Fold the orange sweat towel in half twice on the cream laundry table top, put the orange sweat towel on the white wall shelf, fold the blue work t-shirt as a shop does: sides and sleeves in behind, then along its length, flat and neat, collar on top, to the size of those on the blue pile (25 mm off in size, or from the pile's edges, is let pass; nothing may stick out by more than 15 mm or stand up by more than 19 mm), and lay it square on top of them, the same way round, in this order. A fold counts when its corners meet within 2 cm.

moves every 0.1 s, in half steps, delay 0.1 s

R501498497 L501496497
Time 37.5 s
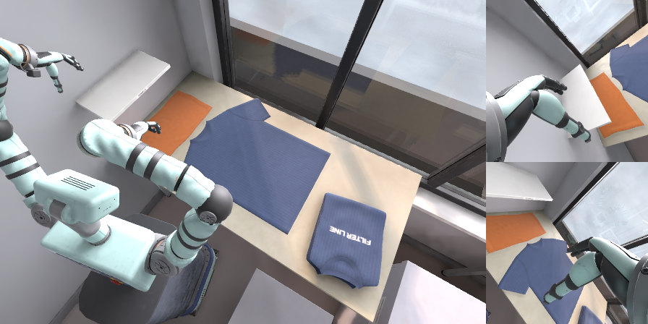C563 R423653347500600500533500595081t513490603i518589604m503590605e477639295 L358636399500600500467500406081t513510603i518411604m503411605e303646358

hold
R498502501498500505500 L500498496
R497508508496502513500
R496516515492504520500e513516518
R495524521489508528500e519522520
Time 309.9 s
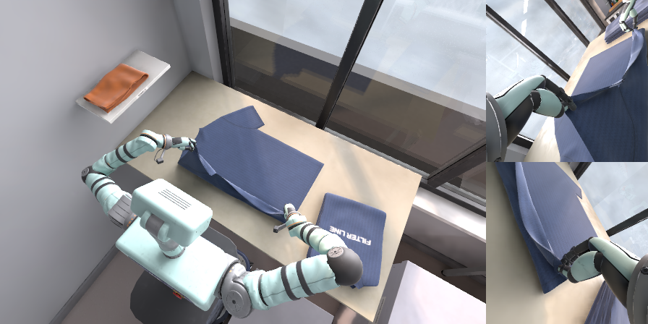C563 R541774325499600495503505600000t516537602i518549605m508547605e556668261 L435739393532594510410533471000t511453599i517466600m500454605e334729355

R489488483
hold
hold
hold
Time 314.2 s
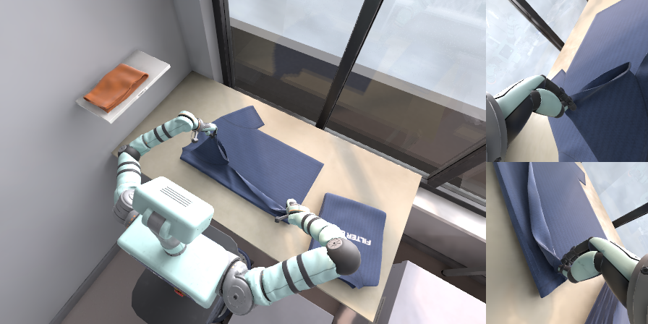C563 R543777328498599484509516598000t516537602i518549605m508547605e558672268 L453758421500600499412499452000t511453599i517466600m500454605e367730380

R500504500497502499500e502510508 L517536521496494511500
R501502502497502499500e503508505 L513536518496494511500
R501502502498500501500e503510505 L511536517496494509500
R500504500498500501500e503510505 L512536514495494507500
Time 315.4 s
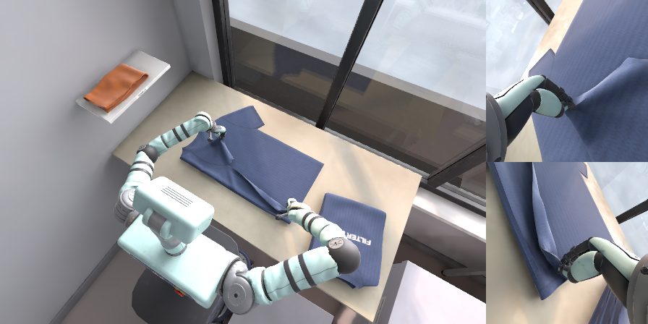C563 R544779329497598481511520597000t516537602i518549605m508547605e559676269 L459777429485598490418482446000t511453599i517466600m500454605e384735383

hold
hold
R499500498504500498500 L500502500499496503500
R499504498505500497500 L504508503496494506500
R499506498506500499500 L504508503495494507500
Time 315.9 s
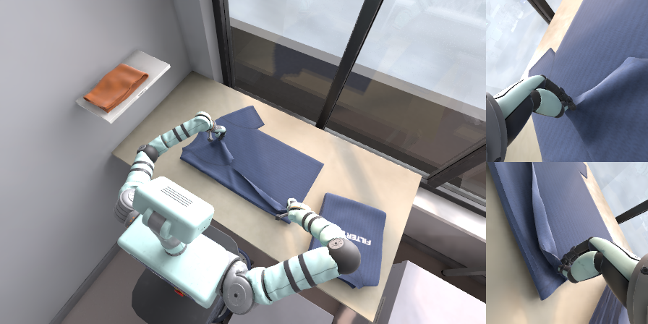C563 R544780329498598482511519598000t516537602i518549605m508547605e560677268 L459778430485598489419481445000t511453599i517466600m500454605e385735383

R500504500508500498500t503529482 L504508503496496506500t507479485
R500500500508502498500t501523488i498480491m496489495e504510496 L504506503498498505500t505487492i499506496m503509495
R501498502508502498500t499506498i499492497m496496498 L504500503t503503501i500495502m503503498
R499498503508504498500t498493502i500501500m498503500e500504504 L504498503t502517506i501485505m502496500
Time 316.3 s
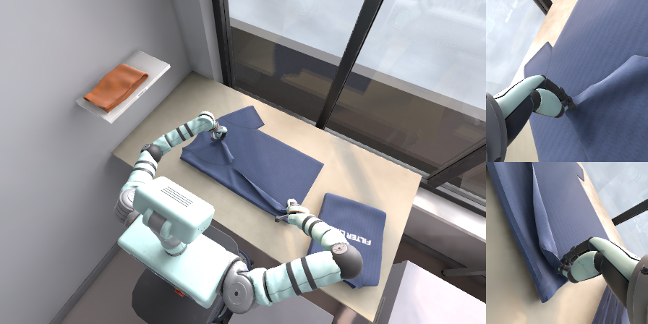C563 R544781330499599487512513598000t515537602i518549605m506547605e562680266 L460780431480597486422476443000t511453599i517466600m500454605e389735384

R499498503508504498500t498491502m500504500 L504498503t501518506i501488504m502498500
R500496504508504498500t498488502i500505500m500507500 L504498503t502526507i501483505m502493500
R502498504506506499500i500503500m500504500 L503498501t503527507i501486505m503497500
R502498504506504499500t500493500i500505500m500505500 L503498501t505531505i501484504m502493499
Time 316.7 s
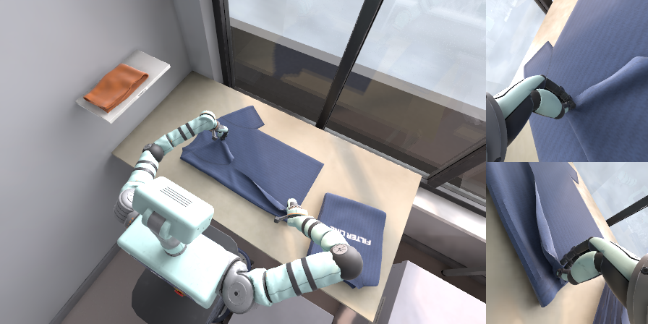C563 R544781331500600493515507599012t513527604i518551605m504552605e562681266 L461780432480597486422476443001t510466603i518455604m503448605e391734384

R499496503508504498500t500498500i500503500m500502500 L504498503t501507501i500495501m500499500
R499496503508504498500t500497500i500505500m500505500 L504498503t499501499i499492500m499495500
R502496504508504498500m500503500 L503498501t499495499i499495500m499499500
R502496504508506498500t500495500i500505500m500505500e496496511 L504498500t499501499i499491499m500495500
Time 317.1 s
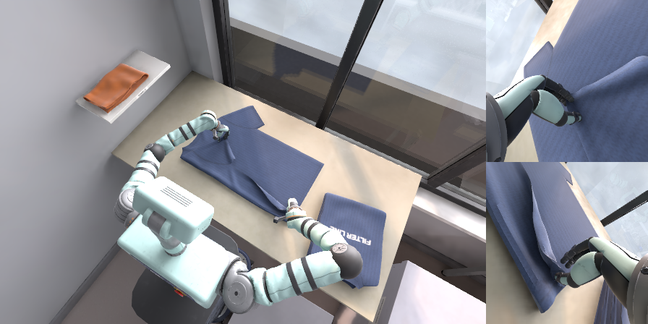C563 R545781332501600498518502598020t513523604i518555605m504556605e562681266 L462781433480597486422475443024t513481605i518446606m504444605e392734384

R501496502508504498500 L504498503i500492499
R499496503504502500500 Lt500502500m500497500
Rt500499500 L499496498i500496500
R499496498
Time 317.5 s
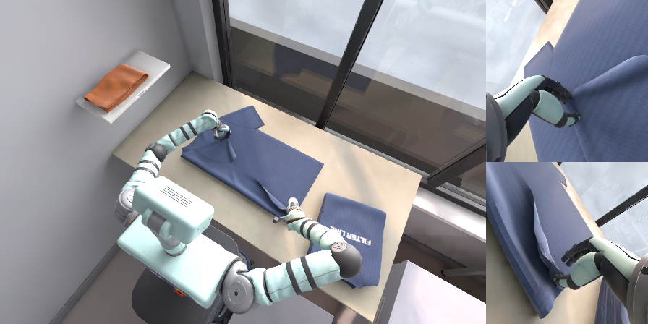C563 R545781333501600503521497598029t512518604i518560605m504560605e562681267 L463781433480597486422475443031t513482604i517437604m504440605e393734384

Li500502501
Li500503501
Li500504500
Li500502500
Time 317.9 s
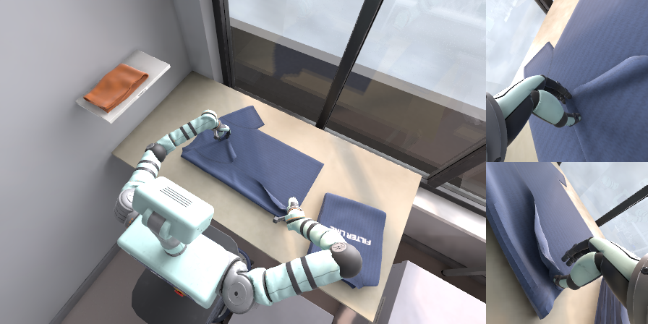C563 R545781333501600503521497598030t512518604i518560605m504561605e562681267 L463781433480597486422476443031t513482604i517438605m504439605e393734384

hold
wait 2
R502496504505500497500 L485492505t500501500i500499500m500499500
R506496508512500496500 L474486511502500499500
R507494510513500498500 L475482508504498496500
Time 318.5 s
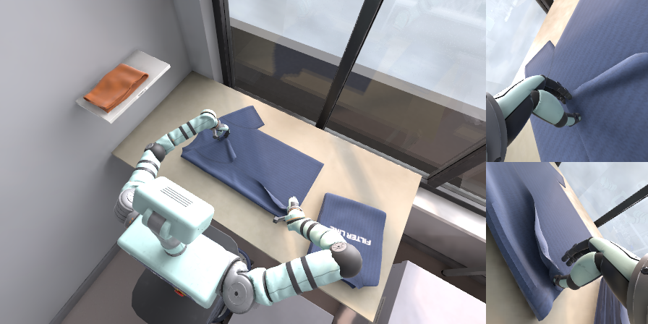C563 R546780334502600506521494598030t512518604i518560605m504561605e562681267 L461780434480597486422476443031t513482604i517439605m504439605e392734384

R507492510513500498500 L483480506505496493500
R507492510514500497500 L490482503506494490500
R507492510514500497500 L492480502506494490500
R506490508512500496500 L493478504506494490500
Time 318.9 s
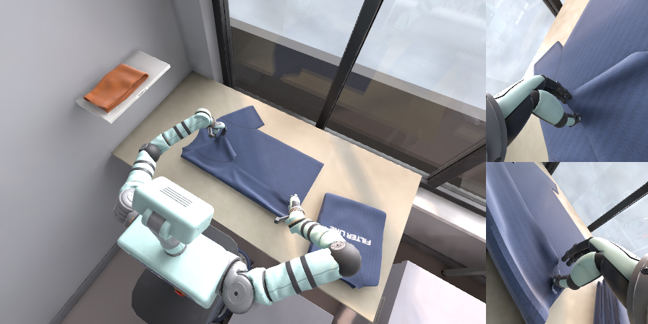C563 R548779337503599516521484596030t512518604i518560605m504561605e562681267 L458777436486599490422483439032t513483604i517438605m504438605e387734384

R508488507512500496500 L495480503506494490500
R508484507513500498500 L497478499507494492500
R507482505513500498500 L497474499507494492500
R507480505510500497500e496492504 L498474501507494492500i501500500
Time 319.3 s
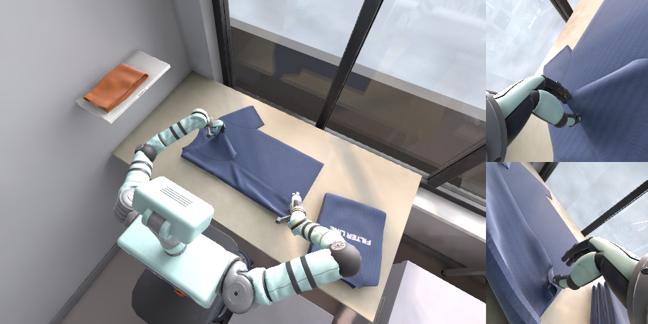C563 R550777340505597525520475595030t512518604i518560605m504561605e562681267 L458772437493600495424491435032t513483604i517438605m504438605e382734383

R506476504505502497500e495488503 L500474500507492492500
R504472504 L501472502507492492500
R505466502502502499500 L501468502507492492500
R504462500503504501500 L500466500507492492500i499500500
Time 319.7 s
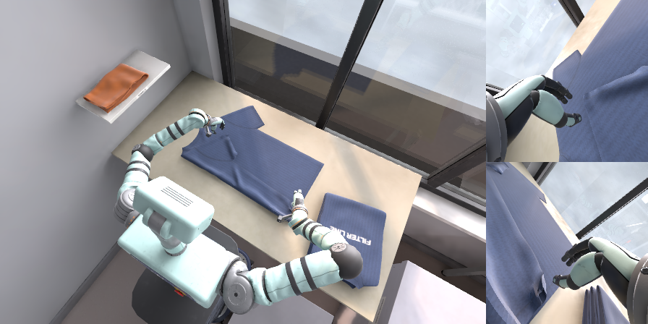C563 R551772341507596528521471593030t512518604i518560605m504561605e561678266 L458767438500600500428500431032t513483604i518438605m504438605e379733383

R504458500 L502466499508494494500
R504454500502502499500 L503466501508494494500
R504454500 L502468504505492493500
R502470499502502499500 L501478502
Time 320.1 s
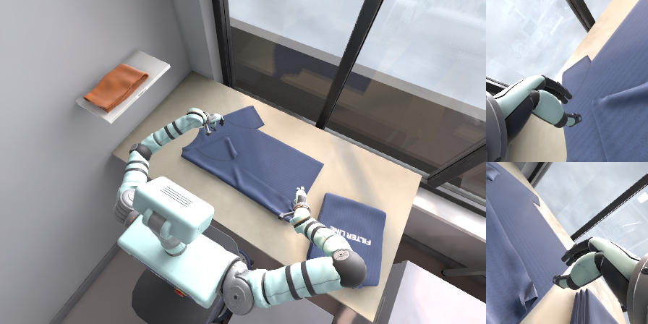C563 R553763341507595530523470592030t512518604i518560605m504561605e560673261 L459760438505600506432507427032t513483604i517438605m504438605e377732383

hold
R499496498 L499496498502500499500
hold
hold
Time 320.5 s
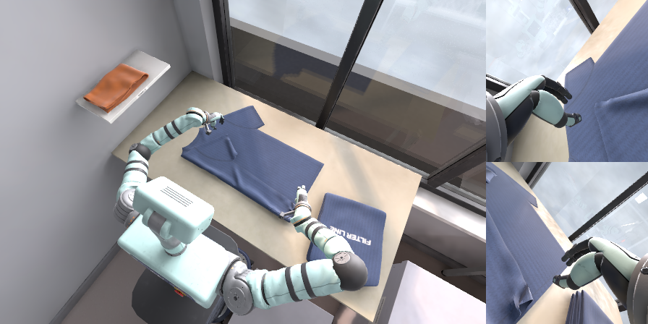C563 R553760341508595530523469592030t512518604i518560605m504561605e560671259 L459758439506600507433509426032t513483604i517438605m504438605e377731383

hold
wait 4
R501480502500502500500t500497500i500503500m500503500 L510482506500494500500t500502500i500498500m500498500
R502464504498504501500 L521468516500490500500
R503452505496506502500e487472491 L529460523500486500500
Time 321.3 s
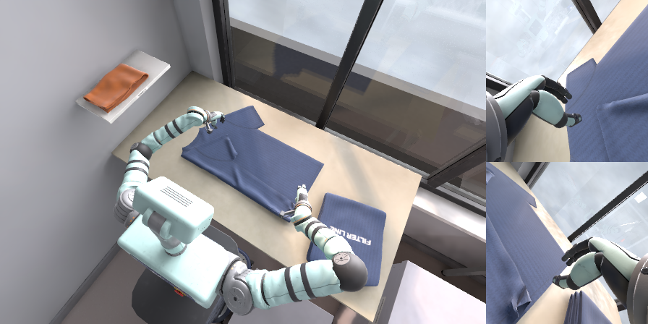C563 R553758342508595530525469592033t512517604i518562605m504562605e559670259 L461756440506600507435509424034t513484604i517437605m504437605e378731384

R504444507496508500500e486472489 L536454527502482499500
R504440509496508500500e483468488 L540450531502480499500
R504438507496508502500e479468490 L541448533502480499500
R502440508496508502500e477466494 L540448531502482499500
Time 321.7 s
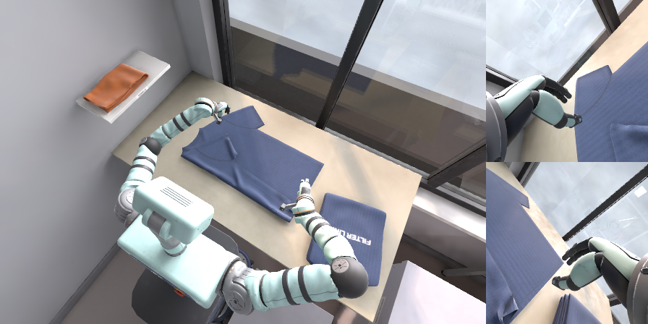C563 R554746344508596526530473591036t512515604i518563605m504563605e556664255 L469747447505600507446509416036t512485604i517436605m504436605e390725387

R502442508496508500500e475466499 L537450529503482501500
R504448507497508499500e478472500 L532458524503484501500
R503458505498506501500e482480500 L525466519502488499500
R498476501 L513478509502492499500
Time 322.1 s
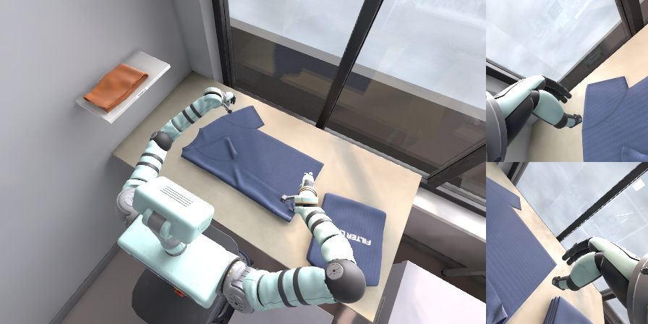C563 R555735346509597523536475590036t512515604i518563605m504563605e551657253 L477737453504600508457509410036t512485604i517436605m504436605e404717388

R497490499
hold
hold
hold
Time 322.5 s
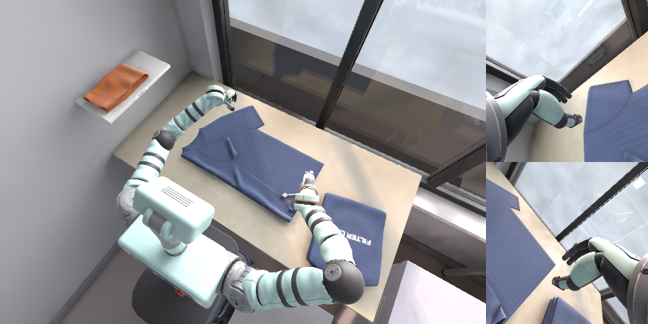C563 R555733346509597523536476590036t512515604i518563605m504563605e550655253 L478736454504600509459510409036t512485604i517436605m504436605e408715388

R499496498
R507492496502502499500
R525480492507508496500
R551462486513518494500
R575448476517526494500
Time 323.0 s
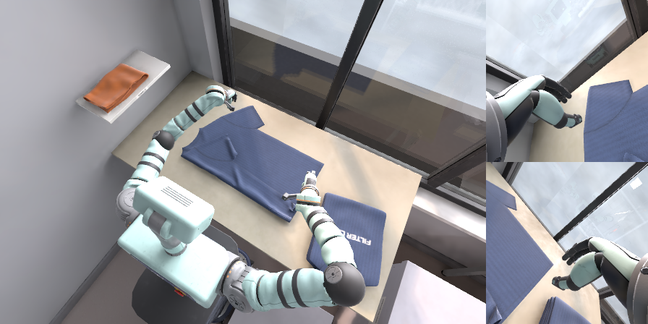C563 R558731345510596525538473588036t512515604i518563605m504563605e550656251 L478736454504600509459510409036t512485604i517436605m504436605e408715388

R594442464521532494500
R607444451524538495500e531554427
R613454439524544499500e536576424
R610474434524546504500e536592433
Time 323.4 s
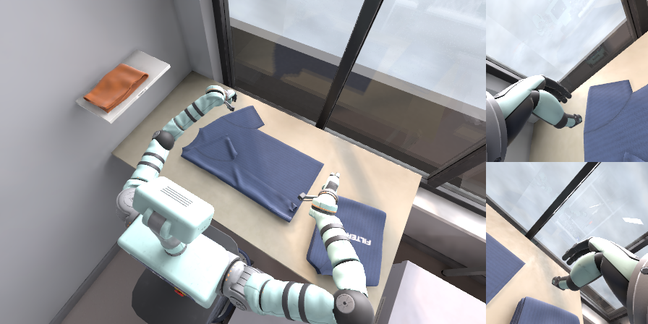C563 R578720339521591536556459572036t512515604i518563605m504563605e555664236 L478736454504600509459510409036t512485604i517436605m504436605e408715388

R596502437521546510500e535608449
R574530452518542518500e536624473
R549556478512534523500e536638500
R531564505503528523500e533640535 Le504496500
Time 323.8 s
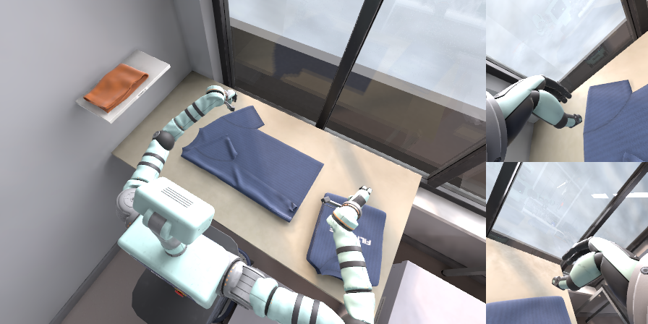C563 R600720327525587542579456542036t512515604i518563605m504563605e563689224 L478736454504600509459510409036t512485604i517436605m504436605e408715388

R519562533494522523500e530640574
R495554565484510521500e523624609
R462546590477498521500e511600635
R432530605474486515500e500570648
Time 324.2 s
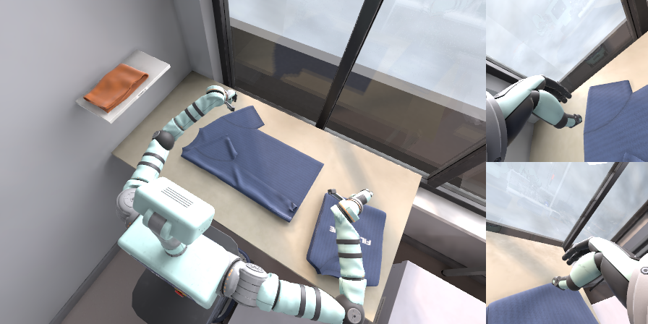C563 R604735334515592535591474531036t512515604i518563605m504563605e570717238 L479736454504599509459510409036t512485604i517436605m504436605e408715388

R413512608473478509500e488544647
R407496600472474503500e479524638
R410484588477474498500e474506622
R420480569480476496500e473498598
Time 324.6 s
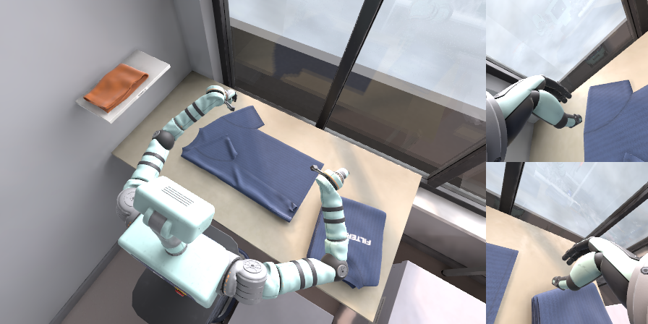C563 R587739356503599516587489548036t512515604i518563605m504563605e568727269 L478736454504599509459510409036t512485604i517436605m504436605e407715388

R439480548486480494500e476494572
R461484529491488496500e483496546
R480490510
R494496501500498500500
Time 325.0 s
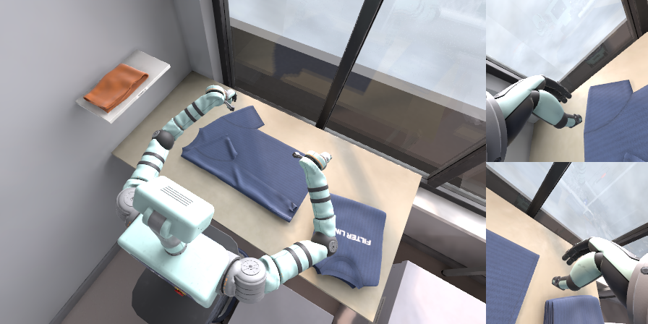C563 R573736368505600504579493561036t512515604i518563605m504563605e563726285 L478736454504599509459510409036t512485604i517436605m504436605e407715388

R499496498
hold
hold
R499502498 L497504499
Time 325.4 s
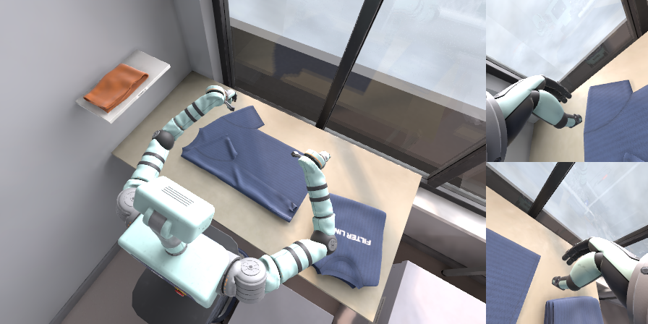C563 R573736368505600504579493561036t512515604i518563605m504563605e563726286 L478736454504599509459510409036t512485604i517436605m504436605e407715389

R499516498e503516505 L500518500e512528501
R499532498e508534507 L500534500e514554506
R500546500498500501500e513544507 L500546500e510568511
R501552502e514544506 L501552502500500500500e507570510
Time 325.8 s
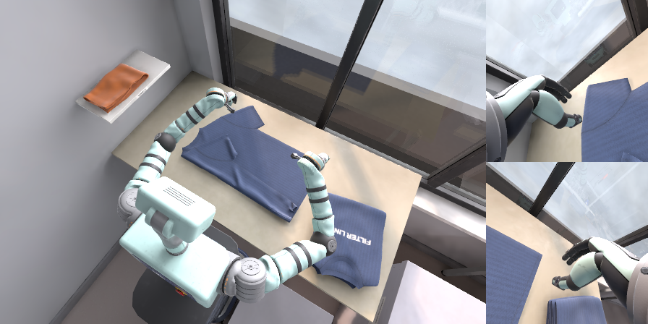C563 R573740368505600504579493561036t512515604i518563605m504563605e563730285 L478741454504600509459510409036t512485604i517436605m504436605e408721389

R500548500e513544504 L498550501e508568512
R499538498e514540506 L496538497500500500500e506560513
R496534497e515536508 L497532495e506556513
R498534496e517534507 L498534496e507554514
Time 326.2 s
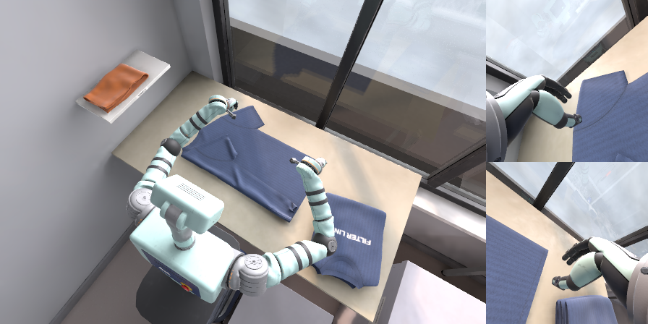C563 R573752369505600503579494562036t512515604i518563605m504563605e567740286 L479752455504600508459509409036t512485604i517436605m504436605e409737392

R499532498e517532507 L499534498e507554514
R499530498e517528507 L499532498e508554516
R496532497e521526505 L498530496e508556516
R496532497e522522505 L496530497e508558516
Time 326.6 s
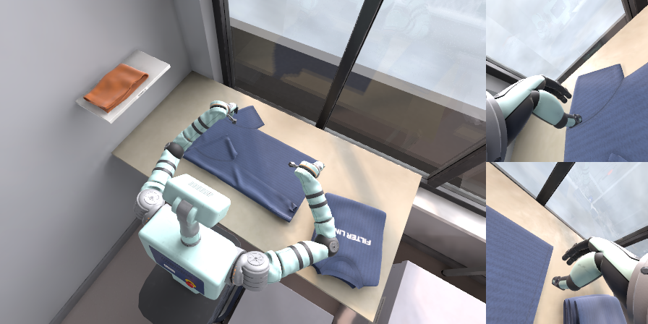C563 R573761369505600503579494561036t512515604i518563605m504563605e571747286 L479761455504600509459509409036t512485604i517436605m504436605e409749395

R498524496e522514505 L496524497e509556518
R497512495e522506505 L497512495e512550519
R496498496502500499500e513492500 L497498495502500499500e510528511
Re504488500 L497490495
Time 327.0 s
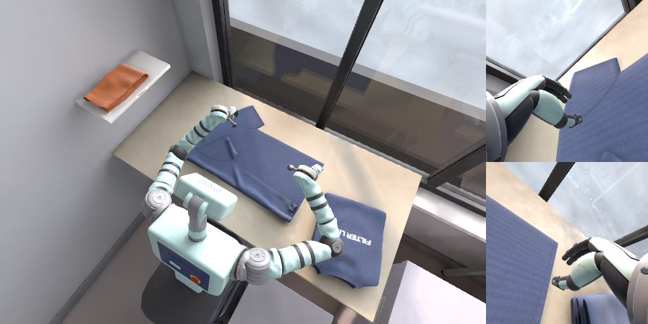C563 R573767369505600504579494561036t512515604i518563605m504563605e577750286 L478767455504600509459510409036t512485604i517436605m504436605e410762399

R497490495
hold
hold
hold
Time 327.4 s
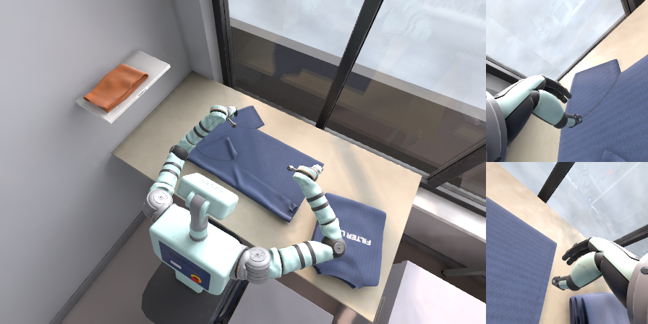C563 R573766368506600504579493561036t512515604i518563605m504563605e577747285 L478765454504599510459511409036t512485604i517436605m504436605e410763399

B507500500
B519500500
B531499500
B539499500
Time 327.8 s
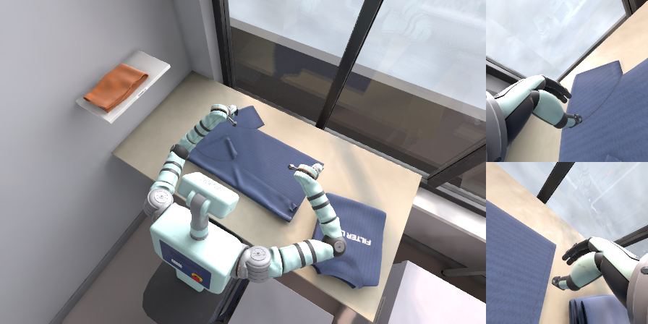C563 R574765370506600505579492561036t512515604i518563605m504563605e579748288 L480765456505599510459511409036t512485604i517436605m504436605e412763403

B542499500
B539499500
B529500500
B515500500
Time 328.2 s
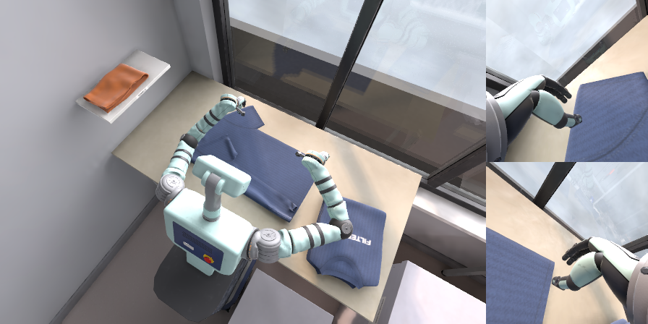C563 R585767387505600504579494561036t512515604i518563605m504563605e588748303 L490767473504600509459510409036t512485604i517436605m504436605e421763417

hold
L494492492
hold
hold
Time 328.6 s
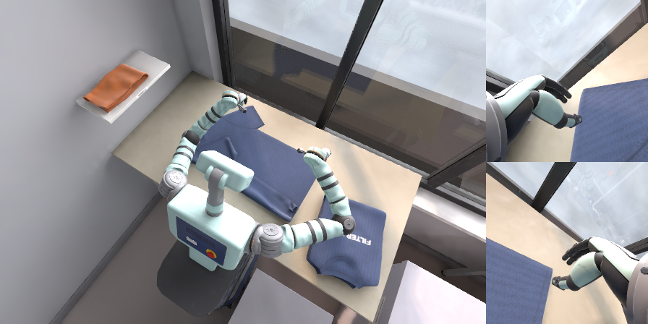C563 R586765389506600505579493561036t512515604i518563605m504563605e590747306 L491765475504599510459511409036t512485604i517436605m504436605e423763421

hold
hold
hold
hold
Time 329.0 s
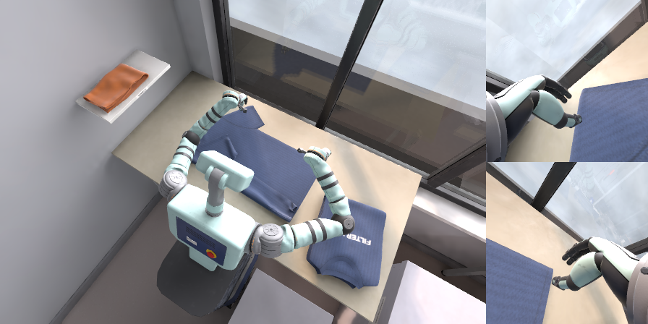C563 R586766390505600504579493561036t512515604i518563605m504563605e590748306 L491766476504599509459510409036t512485604i517436605m504436605e423763421

hold
R500506500500502500500 L505504506i500501500
R502516499500504500500 L513512513498502501500
R501522497498506501500 L517516516496504502500
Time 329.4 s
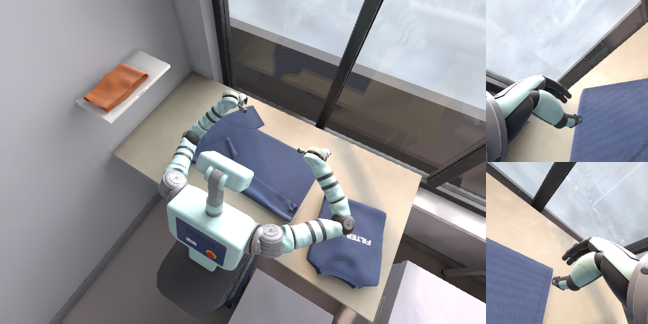C563 R586767390506600504579493561036t512515604i518563605m504563605e590748306 L492767476504599509459510409036t512485604i517436605m504436605e424763421

R499522498499506503500 L518518518496504502500
R500524500499506503500 L517522516
R502526499498506501500 L516524514498502501500
R501526497500506500500 L513526513496504502500
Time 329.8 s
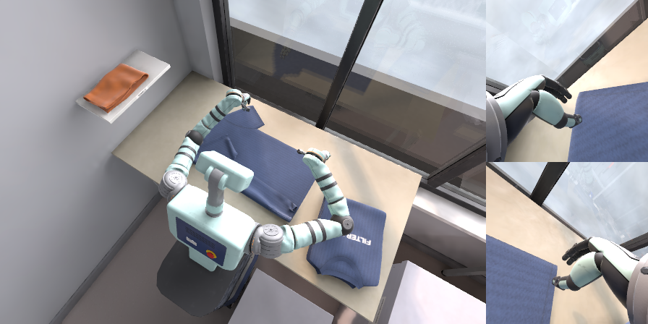C563 R587773390504600503582495557036t512515604i518563605m504563605e590750307 L496772481503600506457507410035t512485604i517437605m504436605e428762420

R499526498501506502500 L513526512
R497524499 L510526511498502501500
R497522499 L509526509
R496522497 L507526505
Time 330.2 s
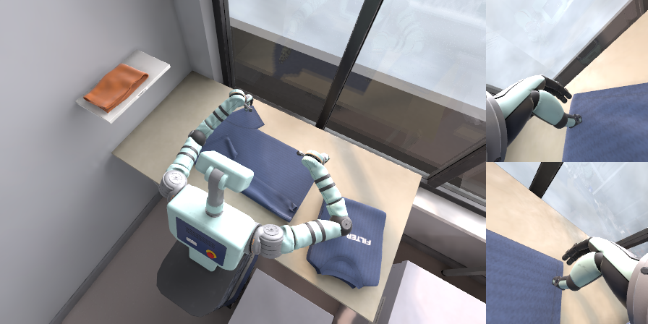C563 R587779390503600503584496554036t512515604i518563605m504563605e590753306 L499778484502600504455504411035t512485604i517437605m504436605e432761420

R498518496 L504522503
R499508498 L500510500
L499500498
hold
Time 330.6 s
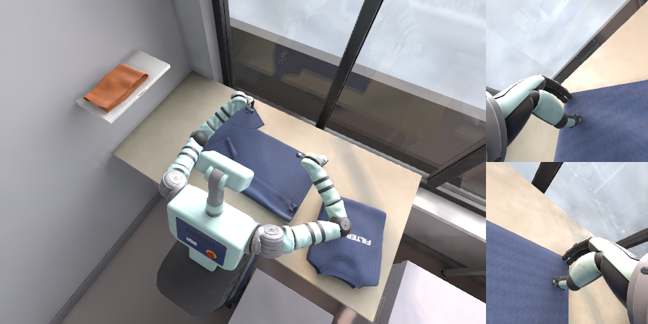C563 R587783390504600503584496554036t512515604i518563605m504563605e589755306 L501783485502600504454504411035t512485604i517437605m504436605e433762419

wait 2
R497498499 L496498497
L496500497
R499500498
hold
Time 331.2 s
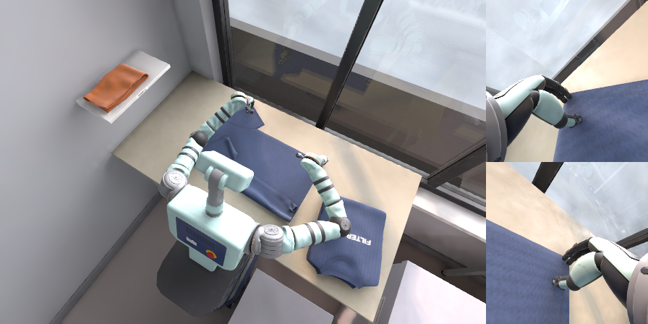C563 R587784390503600503584496554036t512515604i518563605m504563605e589756306 L501784485502600504455504411035t513485604i517437605m504436605e433763419

Rt500501500 L499498498
Rt500502500i500498500m500498500 Lt500498500i500502500m500502500
R496500497t501507500i499496500 L498498496t501493499i500505499
Rt501514498i499492499m500496499 L497500495t501485497i500509498m500505499
R496500497t502520495i499488497m500494498 L496500496t502480495i500512497m500507498
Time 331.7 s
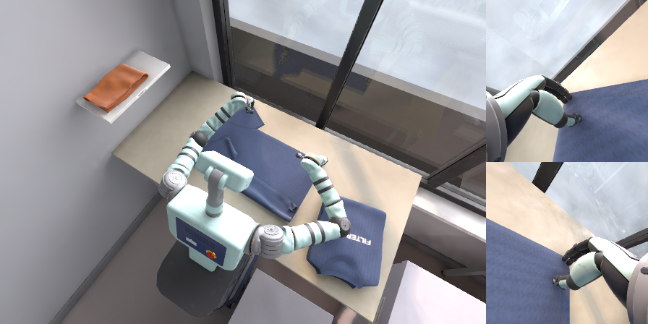C563 R586784389503600503584496554027t513520604i517559605m504561605e589756305 L500784485502600504455504411025t513479604i517442604m504439605e433763419

R495500498t501518495i500489497m500493498 L496498496i500510498m500507498
R495498498i500492498m500494499 L497498495t501490497i500507499m500505499
R496498496t500506498m500495499 L496498493t500495499i500505500m500504500
R496498496t500505499i500496500m500496500 Lt500496500m500504500
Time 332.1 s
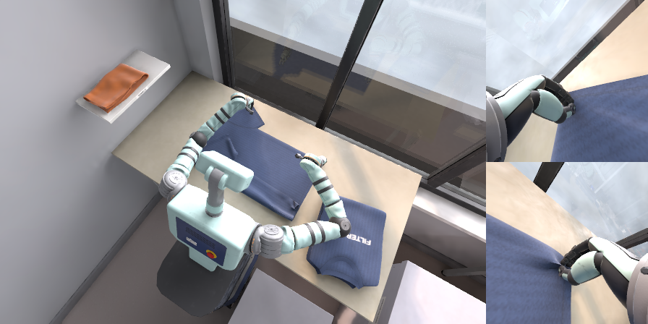C563 R586784389503600503584496554004t514536600i517549603m504554603e589756305 L500784484502600504455504411002t515463600i517452603m504446603e432764419

R496498496i500496499m500497500 L496498496i500504499m500504500
R496500496t501506498i500494498m500496500 L496498496t500496500i500504499m500504500
Rt501506498 L496498493t500496499i500505499m500504500
R495500498t501507498i500493498m500497500 L496500493
